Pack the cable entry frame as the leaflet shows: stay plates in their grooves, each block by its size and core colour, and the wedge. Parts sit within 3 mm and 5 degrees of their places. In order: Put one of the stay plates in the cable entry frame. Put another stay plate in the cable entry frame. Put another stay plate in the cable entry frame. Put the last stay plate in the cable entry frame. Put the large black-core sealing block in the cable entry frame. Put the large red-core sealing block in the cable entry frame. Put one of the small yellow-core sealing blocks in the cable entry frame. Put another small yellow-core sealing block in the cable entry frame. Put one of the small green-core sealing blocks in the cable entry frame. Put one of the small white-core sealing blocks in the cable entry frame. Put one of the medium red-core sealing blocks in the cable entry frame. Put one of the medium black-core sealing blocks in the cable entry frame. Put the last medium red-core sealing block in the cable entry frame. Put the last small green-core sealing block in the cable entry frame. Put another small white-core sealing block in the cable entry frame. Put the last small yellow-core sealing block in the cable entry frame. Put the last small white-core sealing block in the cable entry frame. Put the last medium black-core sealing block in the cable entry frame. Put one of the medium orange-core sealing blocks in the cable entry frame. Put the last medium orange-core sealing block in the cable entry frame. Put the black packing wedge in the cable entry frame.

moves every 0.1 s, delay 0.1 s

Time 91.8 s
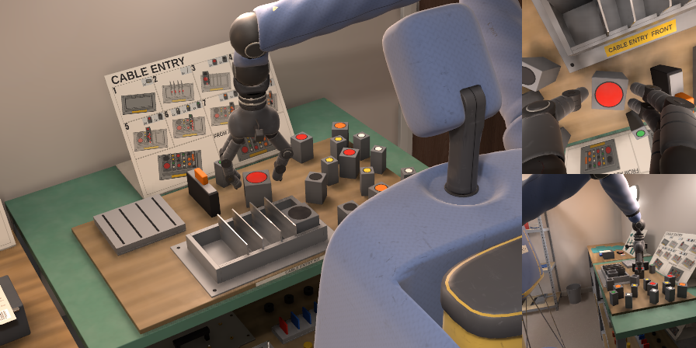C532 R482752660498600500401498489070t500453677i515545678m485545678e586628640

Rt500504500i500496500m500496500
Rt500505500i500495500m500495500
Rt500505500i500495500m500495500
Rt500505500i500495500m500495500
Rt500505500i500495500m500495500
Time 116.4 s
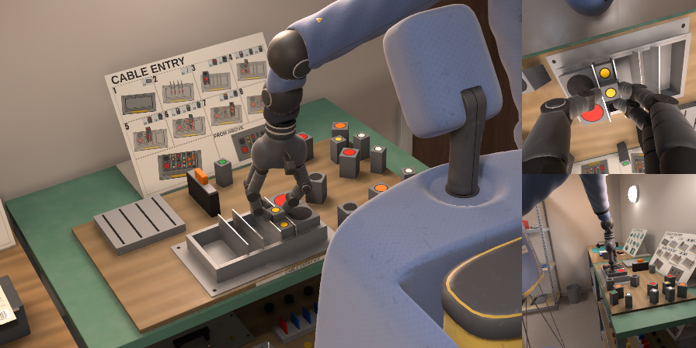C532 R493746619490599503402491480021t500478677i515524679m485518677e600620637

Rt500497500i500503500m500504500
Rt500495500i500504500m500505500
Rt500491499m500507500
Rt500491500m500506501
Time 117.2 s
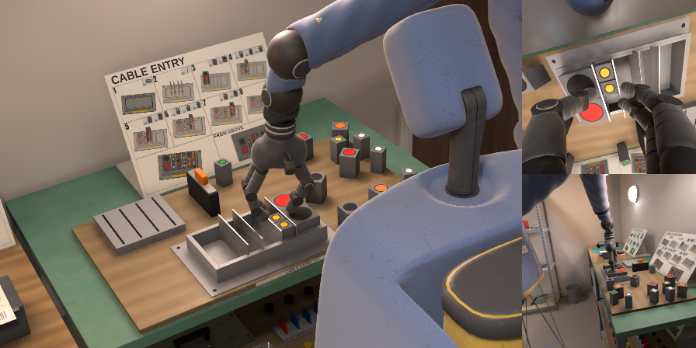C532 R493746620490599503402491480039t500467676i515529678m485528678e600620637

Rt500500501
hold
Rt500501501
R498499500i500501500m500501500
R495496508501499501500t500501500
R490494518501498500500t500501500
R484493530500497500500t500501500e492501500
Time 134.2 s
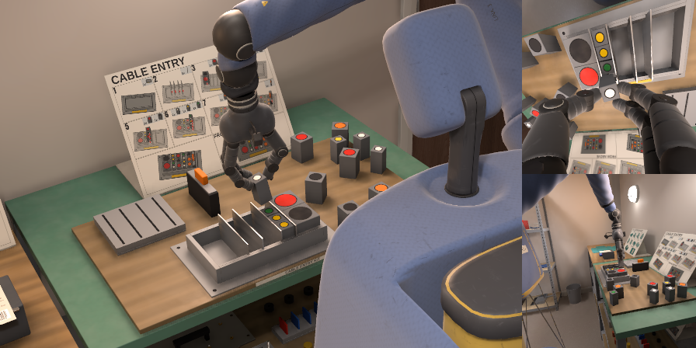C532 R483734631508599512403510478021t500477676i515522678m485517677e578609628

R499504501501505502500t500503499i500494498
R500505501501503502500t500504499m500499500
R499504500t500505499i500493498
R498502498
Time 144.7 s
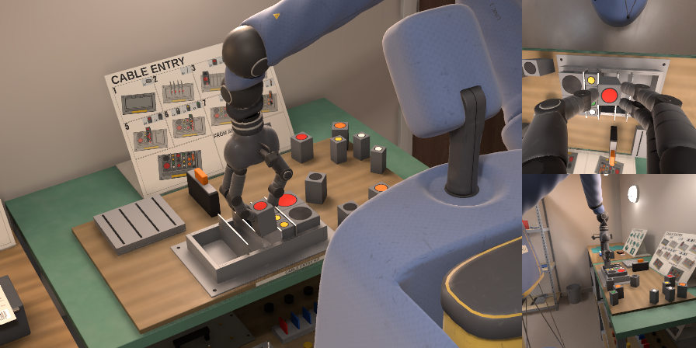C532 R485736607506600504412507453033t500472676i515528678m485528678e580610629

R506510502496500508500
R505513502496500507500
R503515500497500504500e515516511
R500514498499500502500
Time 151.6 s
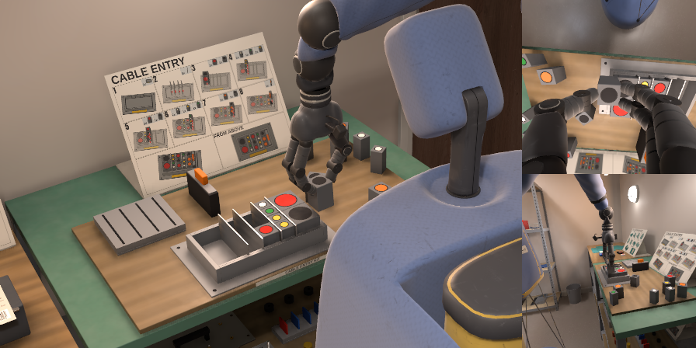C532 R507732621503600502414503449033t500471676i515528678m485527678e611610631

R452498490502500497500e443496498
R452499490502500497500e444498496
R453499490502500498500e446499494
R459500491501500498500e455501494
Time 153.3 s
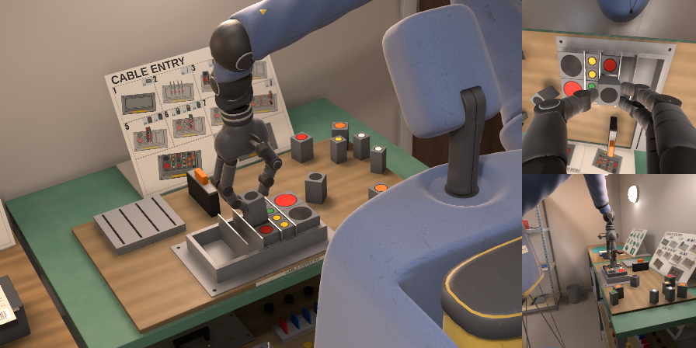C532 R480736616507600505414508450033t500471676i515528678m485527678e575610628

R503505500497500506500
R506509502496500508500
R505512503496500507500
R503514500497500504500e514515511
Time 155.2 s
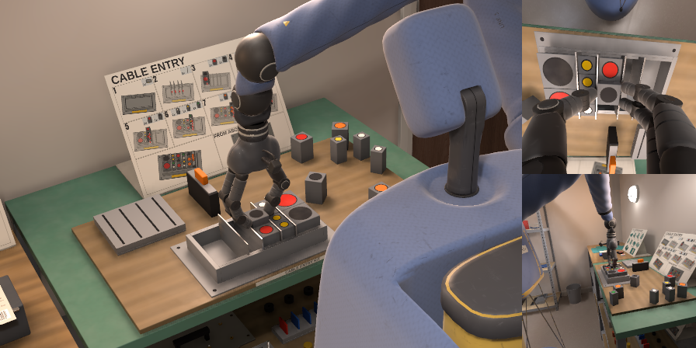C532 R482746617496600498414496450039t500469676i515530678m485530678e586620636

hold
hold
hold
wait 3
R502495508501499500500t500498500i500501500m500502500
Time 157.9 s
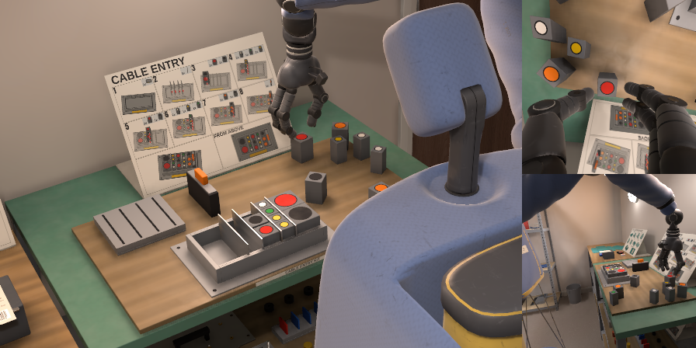C532 R508745703497600498421496439050t500463676i515535678m485535678e599629642

hold
R501508498
R502517498
R502517498
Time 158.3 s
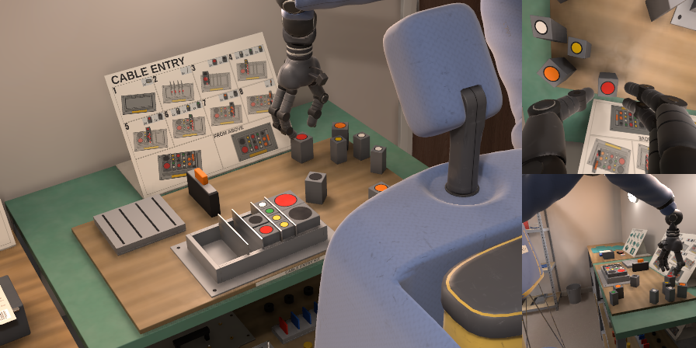C532 R509747703497600498421496439050t500463676i515535678m485535678e599632643

R500510499500499500500
R499503499
hold
hold
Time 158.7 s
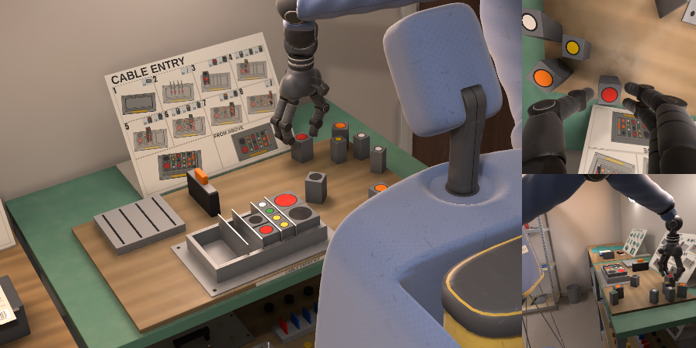C532 R509752703497600498421496438050t500463676i515535678m485535678e599633643

hold
Rt500504500i500495500m500496500
R500499498t500505500m500495500
Rt500505500i500495500m500495500
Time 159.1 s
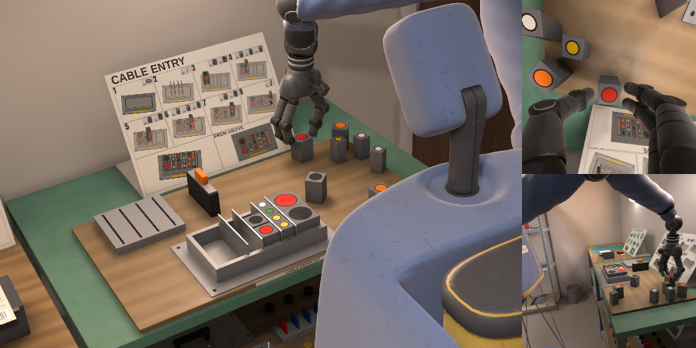C532 R509752703497600498421496438044t500466676i515532678m485533678e599633643

Rt500505500i500495500m500495500
Rt500505500i500495500m500495500
Rt500505500i500499500m500495500
Rt500504499i500496499m500497499
Rt500513496i500489497m500490497
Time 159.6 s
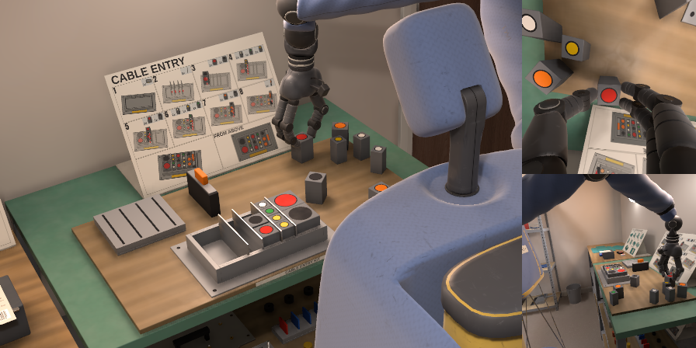C532 R509752703497600498421496438035t500471677i515528678m485528678e600633643

Rt500522491i500482494m500483494
Rt500524491i500481494m500482494
Rt500524491i500480494m500481494
R499496499
R499492499
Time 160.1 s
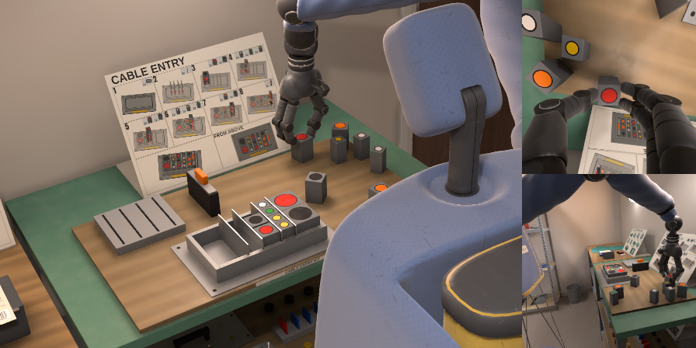C532 R509752703497600498421496438033t500472676i515528678m485528678e599633643

R499484497
R498475493
R494465484501501499500e496482492
R488461473501502498500e494477489
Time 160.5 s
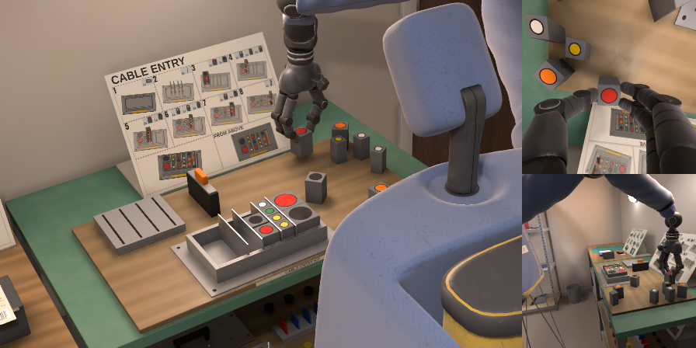C532 R508744702497600498421497439033t500472676i515528678m485528678e600628641

R482468461501502498500e493481491
R479480454501503498500e493487493
R478490451500503498500e490493496
R477495450500502498500e488495497
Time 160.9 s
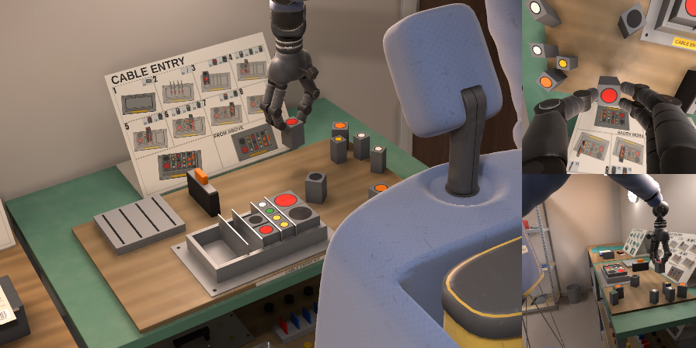C532 R501733685499600501419500442033t500472676i515528678m485528678e598620637

R477498449501502498500e486496497
R477499448501503498500e484497497
R477498449500503498500e481498497
R477499449500503498500e479498497
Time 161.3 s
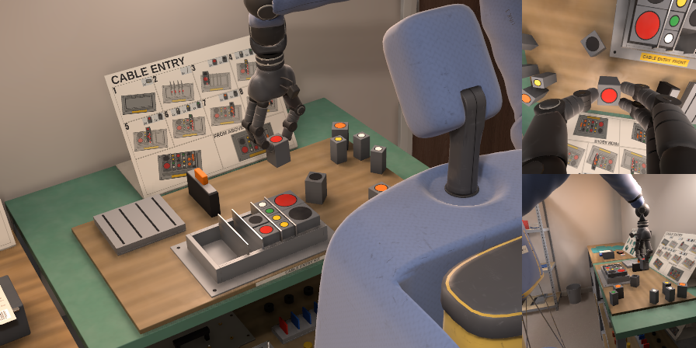C532 R492733663502600503417504445033t500472676i515528678m485528678e592617635

R477499449500502498500e475490491
R477499449500502498500e471483486
R477498450501502498500e472487487
R478498453501502499500e474495492
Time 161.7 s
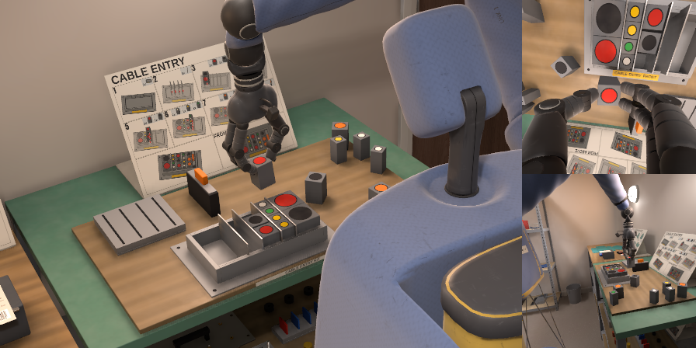C532 R482733641506600504415507448033t500472676i515528678m485528678e580611629

R483499461500502499500e479499495
R488499471500502499500
R493499484
R497498494
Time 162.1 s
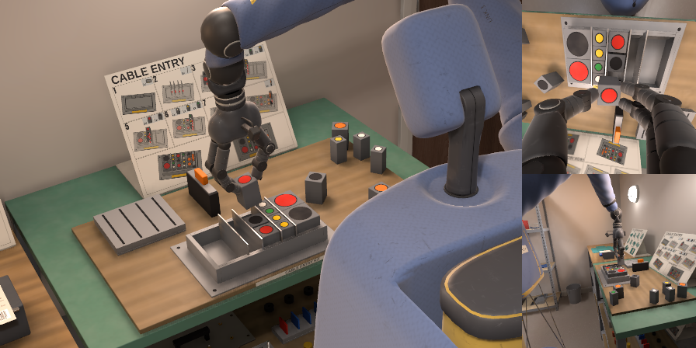C532 R476733626508600506413509451033t500472676i515528678m485528678e573609627

hold
hold
R498503498
R497506498499499501500
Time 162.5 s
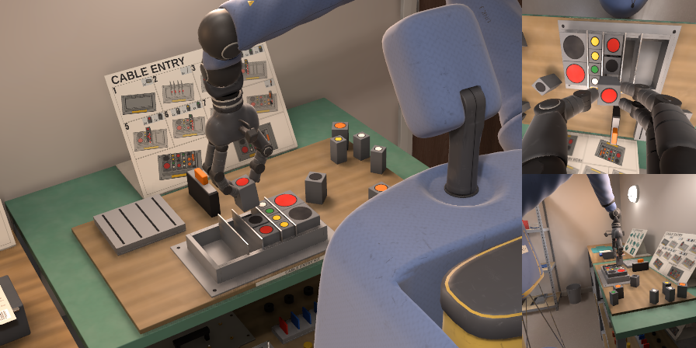C532 R476733625507600505413509451033t500472676i515528678m485528678e573610627

R498506499
R499503499
R498501498
R497500497
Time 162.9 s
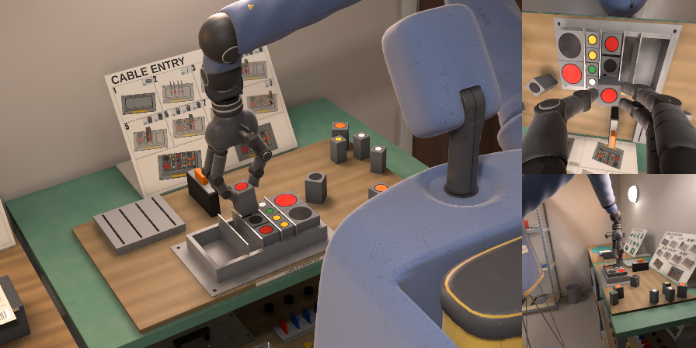C532 R475736625506600504414508450033t500472676i515528678m485528678e573612628

R500502498499500503500
R503504500497500506500
R507505499496500508500
R508506497496500507500
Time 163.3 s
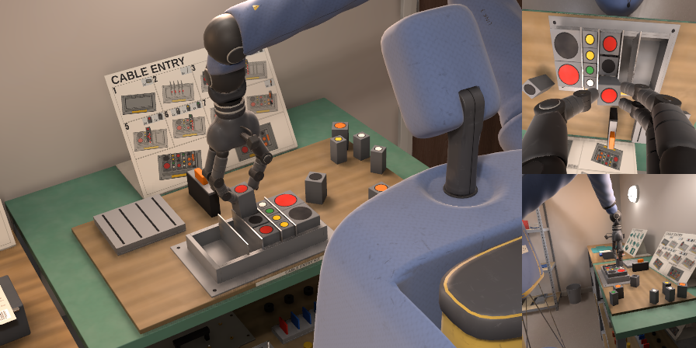C532 R476738625499600500414500450033t500472676i515528678m485528678e581616632

R505507496498500504500
R501509497e504508505
R499510498e499506503
R499510499e499507504
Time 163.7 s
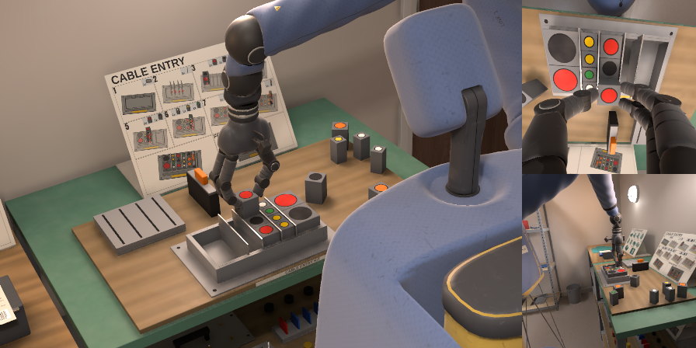C532 R477742625496600499414496450033t500472676i515528678m485528678e584619635

R500510500e499509505
R500510500e499509504
Re499506503
R499500498
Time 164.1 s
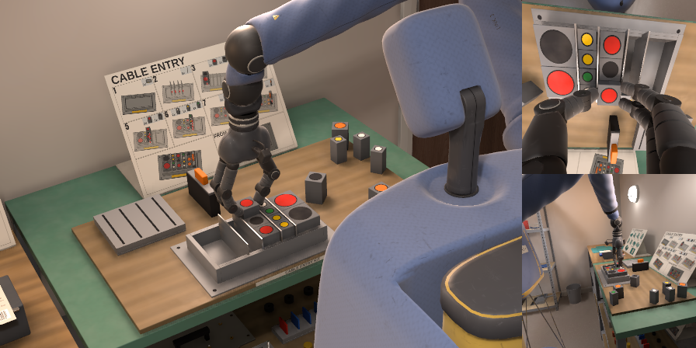C532 R477746625496600498414496450033t500472676i515528678m485528678e583622636

hold
hold
R500499499t500518494i500485495m500486496
Rt500506499i500495499m500495499
Rt500499500i500501500m500501500
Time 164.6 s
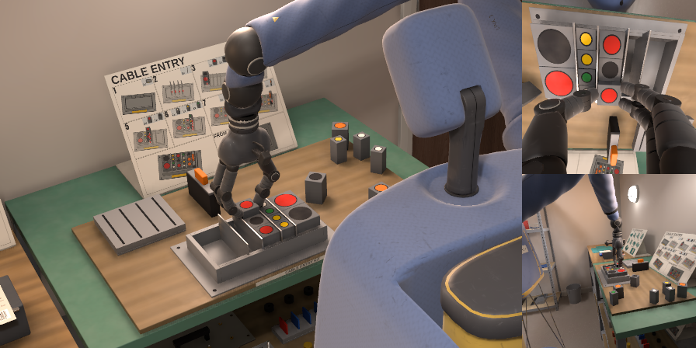C532 R477747625496600498414496450034t500471676i515528678m485528678e583622636

Rt500498500i500502500m500502500
Rt500497500i500503500m500503500
Rt500497500i500504500m500504500
Rt500496500i500504500m500504500
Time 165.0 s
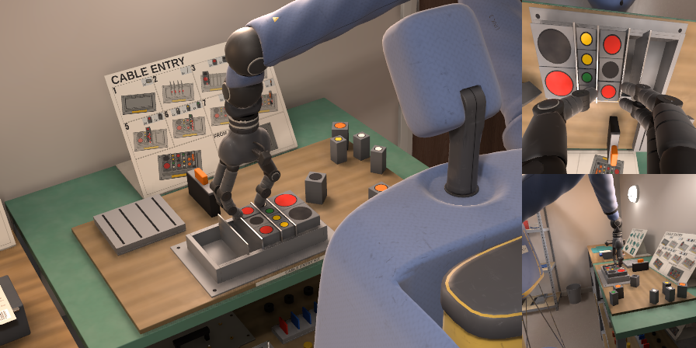C532 R477746625496600498414496450040t500468677i515530678m485530678e583622636

hold
hold
hold
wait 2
R508494500500504500500t500502500i500498500m500498500
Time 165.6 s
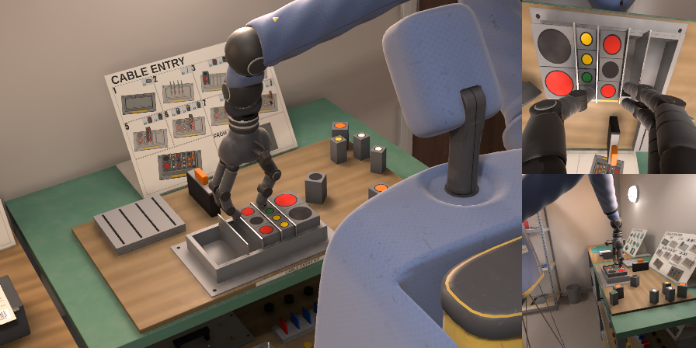C532 R477746625496600498414496450046t500465677i515534678m485534678e583622636

R517490502500509500500t500509498i500492498m500493499
R527492503500513501500t500503499i500497499m500498499e528499502
R533496505500517500500t500510497i500492498m500492498
R535498505501518500500t500498501i500501501m500501501
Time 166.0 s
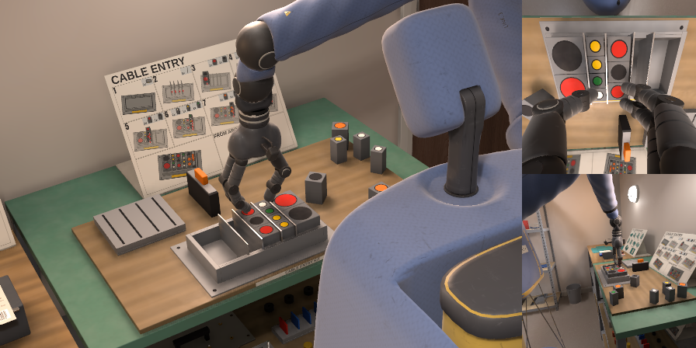C532 R488744627495600499406495467035t500471675i515528677m485529677e595621637

R535499505501518500500t500503500i500497500m500497500
R536500505500518499500t500496502i500503501m500502501
R536499505500518499500e534504501
R535499504500518500500e534502499
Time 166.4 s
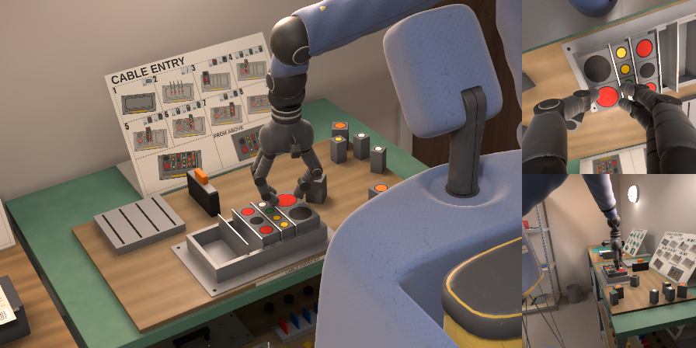C532 R502744630495600501401495491034t500471676i515528678m485528678e611623639

R535498504501518500500
R536499505501518499500
R536499506500518499500
R535499505500518499500e535506496
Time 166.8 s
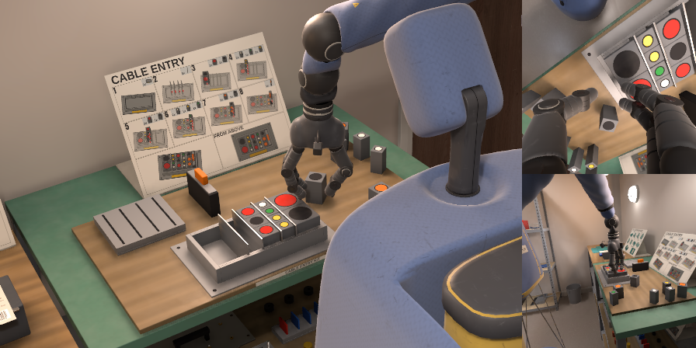C532 R520744633496600503402495521037t500470677i515529678m485529678e627625638

R535499505500518499500e534506495
R535499505501518500500e535506494
R535498505501518500500e535506493
R536498505500518499500e534508493
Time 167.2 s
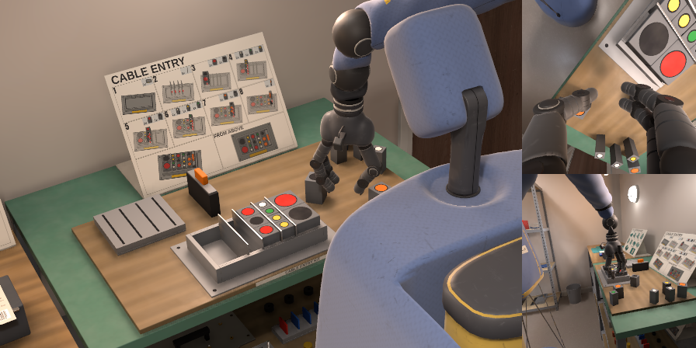C532 R534744636496600505411494544037t500470677i515529678m485529678e642627635

R536499505500518499500e534509492
R535499505501518499500e534509491
R535499505501518499500e533508490
R535498505500518500500
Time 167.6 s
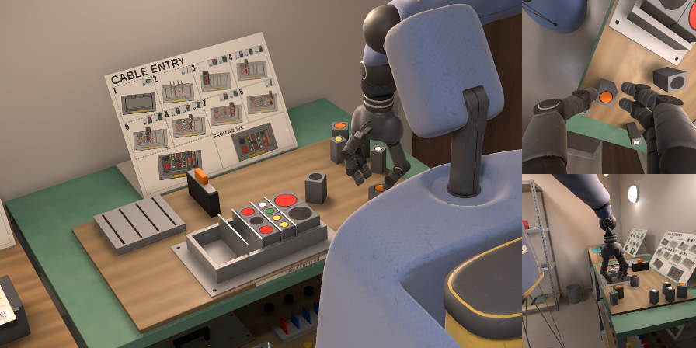C532 R552744640498600506428494570037t500470677i515529678m485529678e657630631

R534499505500517500500
R530502504501516499500e524502488
R523503503501513499500e515492488
R511501501500507499500e508494493
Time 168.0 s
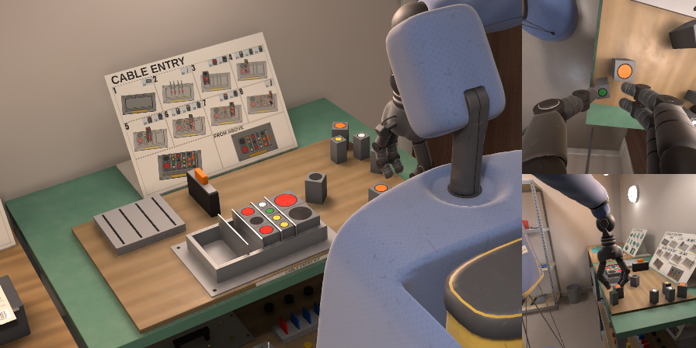C532 R564745642500600507445494583037t500470677i515529678m485529678e668631626

R503499499
hold
hold
R500501496501501500500
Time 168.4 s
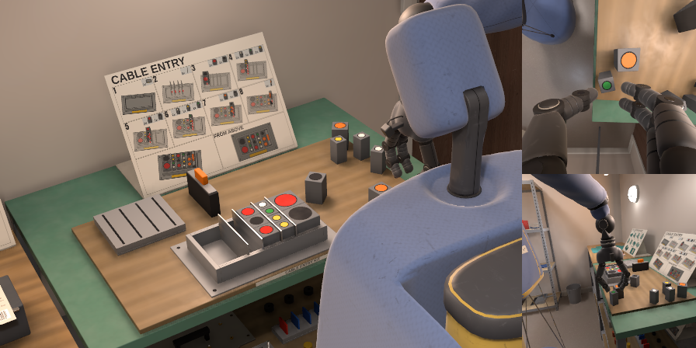C532 R566745642500600507448495585037t500470677i515529678m485529678e669630626

R500505494
R499509495
R499512498
R499511499
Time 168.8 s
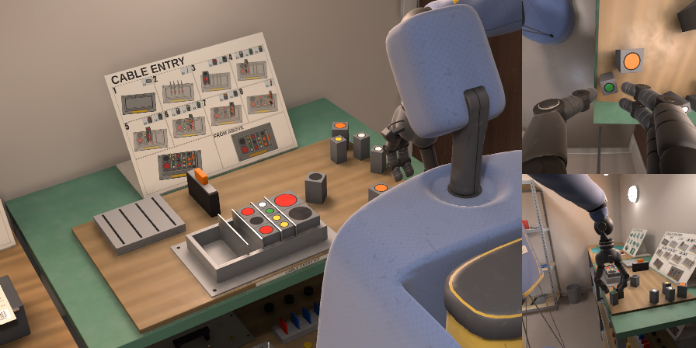C532 R566749641501600507449494586037t500470677i515529678m485529678e668632627

R499509498
hold
R500500499
hold
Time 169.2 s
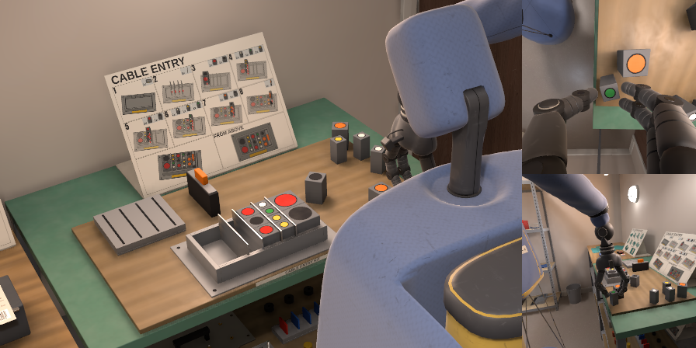C532 R566752641500600507449494586037t500470677i515529678m485529678e668634628

hold
Rt500504500i500496500m500496500
Rt500505500i500495500m500495500
R499499498t500505500
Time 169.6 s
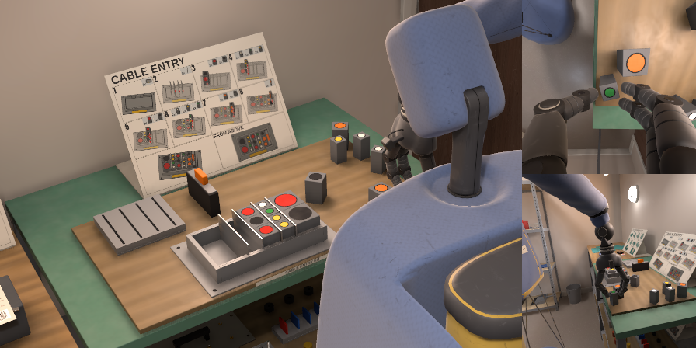C532 R566752641500600507449494586031t500473677i515527678m485526678e668634628

Rt500505500i500495500m500495500
Rt500501500i500499500m500499500
Rt500506498i500496499m500496499
Rt500511496i500492498m500492498
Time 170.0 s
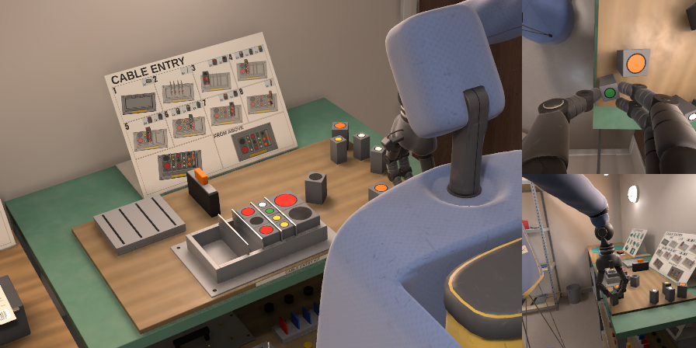C532 R566752641500600507449494586025t500476676i515524678m485523678e668634628

Rt500513495i500490497m500490497
Ri500489497m500493498
R500496499t500509497i500487496
R499493499t500507498i500490497m500500501
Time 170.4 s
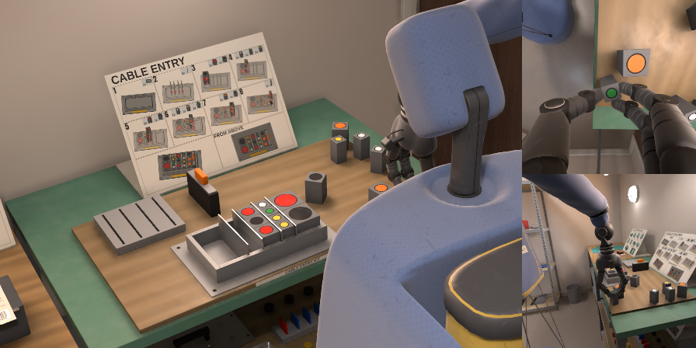C532 R566752641500600507449494586017t500480675i515524678m485515676e668634628

R499485498t500506498i500491497m500501500e502492495
R498475498500499500500t500505499i500491498m500502501
R495463496500495499500t500504499i500492498
R490458494500490498500t500504499i500493498m500502501
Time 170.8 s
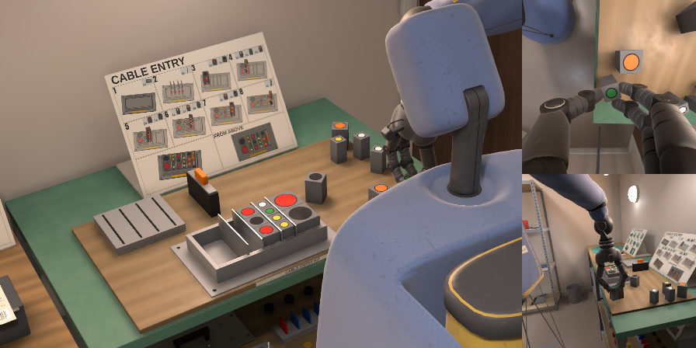C532 R565742641500600507446494584019t500479676i515524678m485516677e668628625

R476468489500485497500t500503499m500502500e477476500
R461483483499483497500t500502499i500494498m500502500e461477508
R453493480499482497500t500501500i500495499e452481512
R452497479500482497500i500494498e450485512
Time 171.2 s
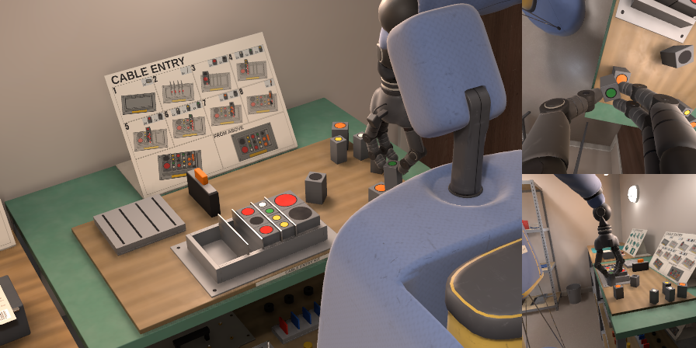C532 R551733634503600507427497568021t500478676i515524678m485518677e652617627

R453498479500482498500t500504499i500493498e450487510
R453499478499482498500m500499500e450489509
R453499478499482498500e449490507
R452499478500482498500e449492506
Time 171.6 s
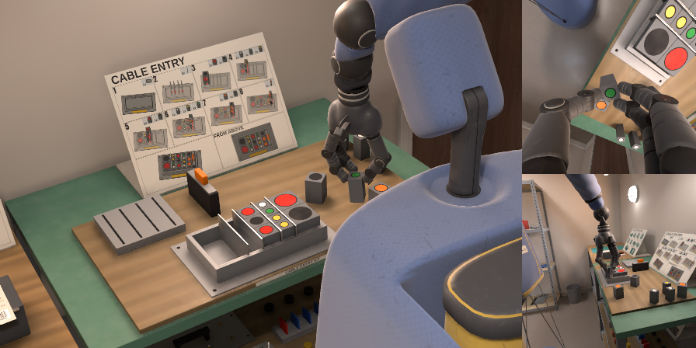C532 R531733625505600508411501546021t500478677i515523678m485518677e628611630

R452498479500482498500e449493504
R453499479500483498500t500504499i500495499m500501500e449493501
R453499478500483498500t500503499e449494498
R453498478500482498500e450495496
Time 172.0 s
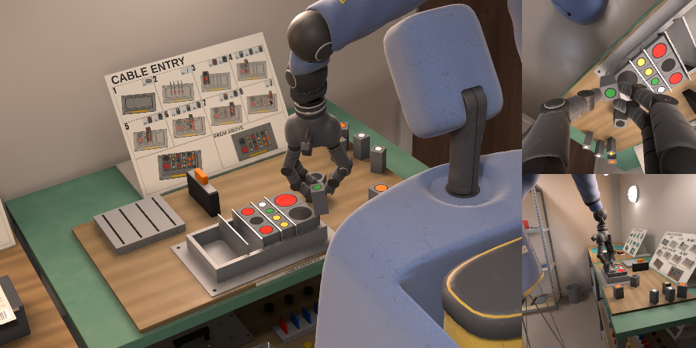C532 R510733616507599509402504521021t500478677i515524678m485518677e603606629

R452498478499482498500e450495494
R452499479499482498500e450497493
R454499479500482499500e452498491
R457499480500484499500e456498489
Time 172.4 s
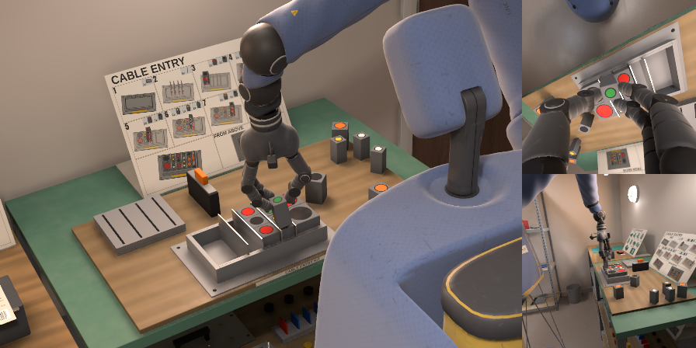C532 R487733606507599511401508490021t500478677i515524678m485519677e580604625

R463498483500486499500
R471499487500489499500
R485499492500494500500
R496499497
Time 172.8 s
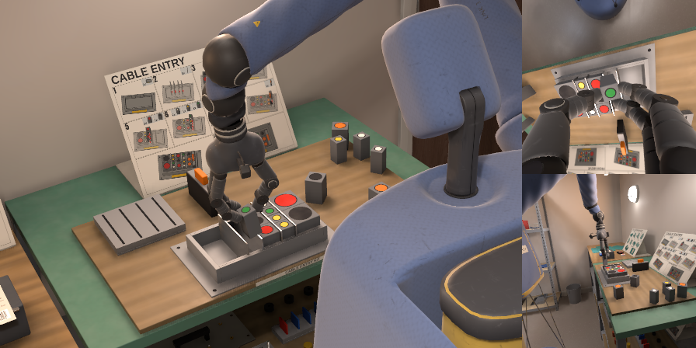C532 R477733601508599511403510478021t500478677i515524678m485519677e567603620

hold
hold
R499501500500501501500
R500504502500502502500
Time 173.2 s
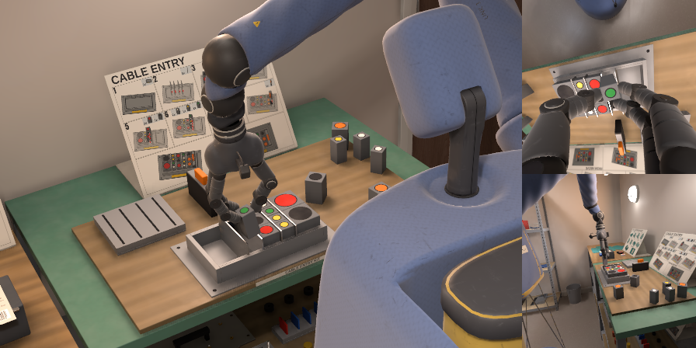C532 R477734602507599511403509478021t500478677i515524678m485519677e567604621

R500505502
R500504500
R498502498
R497501497500501501500
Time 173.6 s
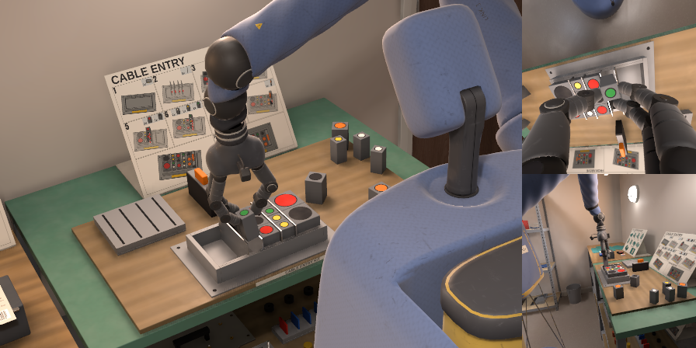C532 R477736603505599511403508479021t500478677i515524678m485519677e568606622

R500502498498501504500
R505505501496500508500
R508509504495500510500e537518521
R507513503495500509500
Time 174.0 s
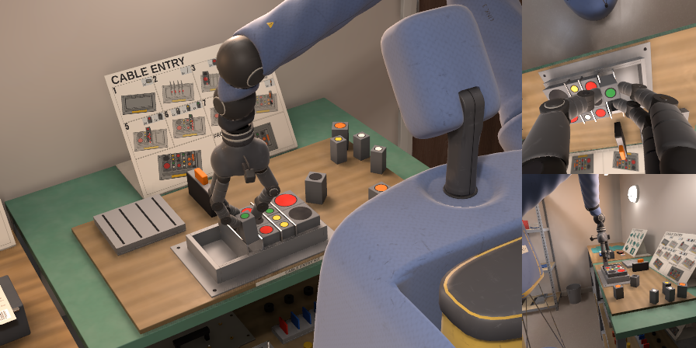C532 R479739604494600505402495480021t500478677i515524678m485519677e578610629

R503515500497499505500
R500514498499500502500
R499512497
R500509498
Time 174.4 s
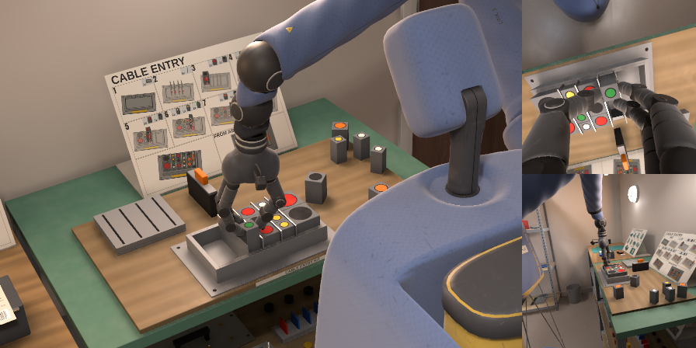C532 R479745603491600503402492480021t500478677i515524678m485519677e581616633

hold
hold
R500499498
Ri500494498
